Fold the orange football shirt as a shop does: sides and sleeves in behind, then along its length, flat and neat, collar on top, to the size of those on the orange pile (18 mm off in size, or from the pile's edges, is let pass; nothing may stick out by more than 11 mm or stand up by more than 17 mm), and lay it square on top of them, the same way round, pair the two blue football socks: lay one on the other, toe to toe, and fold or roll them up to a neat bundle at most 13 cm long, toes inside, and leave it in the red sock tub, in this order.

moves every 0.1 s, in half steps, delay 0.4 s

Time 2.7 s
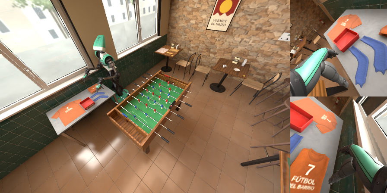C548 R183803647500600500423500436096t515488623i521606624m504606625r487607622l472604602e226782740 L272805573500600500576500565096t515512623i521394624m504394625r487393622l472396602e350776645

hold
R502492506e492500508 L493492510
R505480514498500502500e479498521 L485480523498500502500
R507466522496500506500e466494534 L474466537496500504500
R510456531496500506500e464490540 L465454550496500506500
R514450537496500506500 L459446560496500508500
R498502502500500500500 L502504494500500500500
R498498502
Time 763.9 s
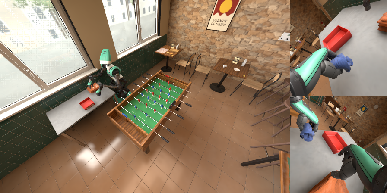C548 R212824609497598479487479403041t515508624i515585626m506544574r490540566l479539559e221818719 L251838574494600494576508565013t515467624i521439625m504438625r487444622l472442609e346830616

L454482464498494502500t501498500
L452484462496494504500r501502499
L450488459496494504500m500502499l500501500
L450492457498494504500
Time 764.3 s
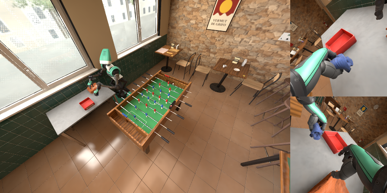C548 R212824609497598479487479403041t515508624i515585626m506544574r490540566l479539559e221818719 L244834569492599493573511567014t515468624i521438626m504438626r487444622l473443609e339829613

L450496457498496502500
L450500457498498502500
L450502455m500501500e468464466
L452502454500498502500e470460462
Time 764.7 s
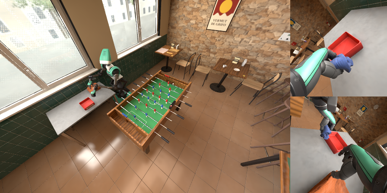C548 R212824609497598479487479403041t515508624i515585626m506544574r490540566l479539559e221818719 L232831559491599491570513570015t515468625i521438626m504439625r488445621l473443609e326824608

L456502452t500498500e463462472
L454506456e463460474
L456506458e467454472
L460506458498498500500t500497499e467454476
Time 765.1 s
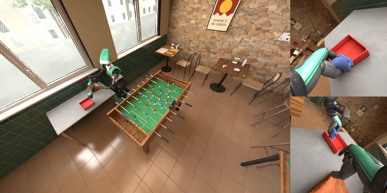C548 R211824609497598479487479403041t515508624i515585626m506544574r490540566l479539559e221818719 L221831550491599490569514571015t515468625i521438626m504439626r488445621l473444609e317817602

L462510460m500502499e467454480
L464520462500498502500e465456486
L468526464
L473534471
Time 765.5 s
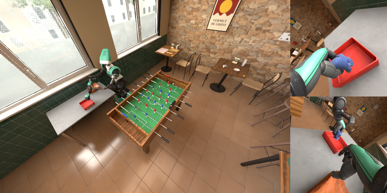C548 R211824609497598479487479403041t515508624i515585626m506544574r490540566l479539559e221818719 L212832540491599490569513571015t515469625i521439626m504439626r488445621l473444609e310807597

L481538479
L489538487
L494536494
L498534498
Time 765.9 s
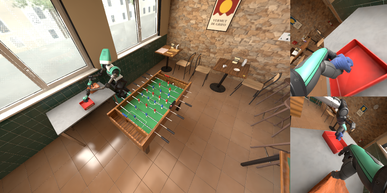C548 R211824609497598479487479403041t515508624i515585626m506544574r490540566l479539559e221818719 L205837533491599490568513572015t515469625i521439626m504439625r488445621l473444609e301798596

L500532500
L500528500
L500522500
hold
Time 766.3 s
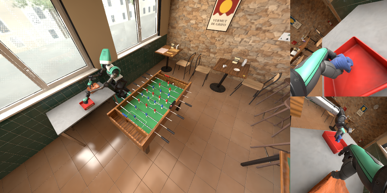C548 R212824609497598479487479403041t515508624i515585626m506544574r490540566l479539559e221818719 L203845531491599490568514572015t515469625i521439626m504439625r488445621l473444609e298795597

hold
hold
hold
hold
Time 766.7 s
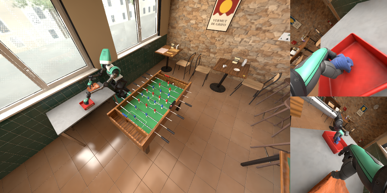C548 R211824609497598479487479403041t515508624i515585626m506544574r490540566l479539559e221818719 L203850531491599490568514572015t515469625i521439626m504439625r488445621l473444609e296795598

L500500500
L500504500
L500508500
L502510500
L502510502
L502510502
L502508502
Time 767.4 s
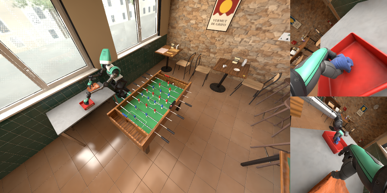C548 R212824609497598479487479403041t515508624i515585626m506544574r490540566l479539559e221818719 L203850531491599490568514572015t515469625i521439626m504439625r488445621l473444609e296795598

L502508500
L500510500
L500508500
L500508502
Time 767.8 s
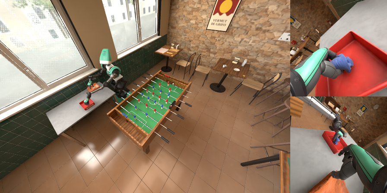C548 R212824609497598479487479403041t515508624i515585626m506544574r490540566l479539559e221818719 L203853531491599490568514572015t515469625i521439626m504439625r488445621l473444609e296795599

L502508502
L502510502
L500498500
L500498500
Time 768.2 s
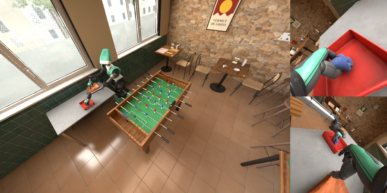C548 R211824609497598479487479403041t515508624i515585626m506544574r490540566l479539559e221818719 L203855531491599490568514572015t515469625i521439626m504439625r488445621l473444609e295794599

hold
hold
hold
hold
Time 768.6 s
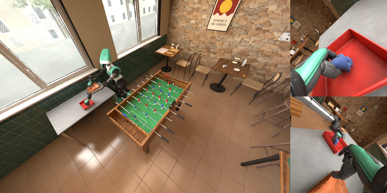C548 R212824609497598479487479403041t515508624i515585626m506544574r490540566l479539559e221818719 L203855532491599490568514572014t514469624i521439626m504439625r488445621l473444609e295794599

Lt501499500i500501500m500500501r499499501l499499500
Lt500511502i500489502m500488502r499485503l497486502
Lt500529502i500470502m500470502r499467503l496469500
L500498500502500500500t501535500i499462499m500465500r501461501l499463497
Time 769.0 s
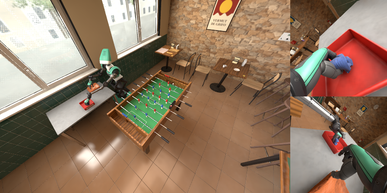C548 R212824609497598479487479403041t515508624i515585626m506544574r490540566l479539559e221818719 L203855532491599490568514572015t514469624i521439626m504439625r488445621l473444609e295794599

L502502500t501534497l502470493
Lt501528494m500485497r501485498
Lt500519495i500496499r500491497l502493496
L500500500t500512496
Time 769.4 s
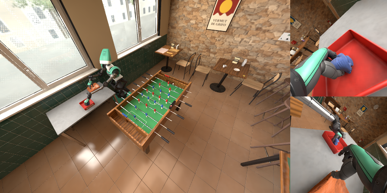C548 R212824609497598479487479403041t515508624i515585626m506544574r490540566l479539559e221818719 L203854532490599490568514572061t515489627i521412628m504413628r487416625l469416610e295794599

L500496500500500500500
Lt500498501
L500496500500500498500t500492503
Lt500490504
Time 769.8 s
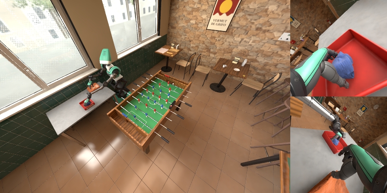C548 R211824609497598479487479403041t515508624i515585626m506544574r490540566l479539559e221818719 L203855532491599491568513572096t515517621i521398626m504399625r488399622l473403606e295794599

L498498500
L500498500502500500500
hold
L500498498
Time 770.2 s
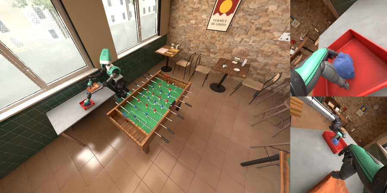C548 R212824609497598479487479403041t515508624i515585626m506544574r490540566l479539559e221818719 L203855532492599491568512572096t515514622i521398626m504399625r488398621l473402606e294793599

hold
L500496500
L502498500500500498500
hold
